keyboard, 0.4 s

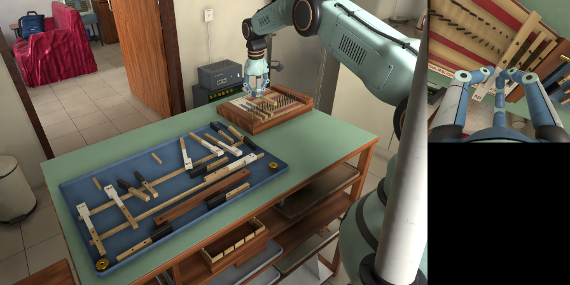R 143 499 1096, 5 100 3, -83 6 -56, 7, tips 0 -17 147, 6 6 143, -5 6 144. Base. Camera 1415, -3 55 84, 100 5 0

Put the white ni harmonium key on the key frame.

> d1 f3 w1 x7
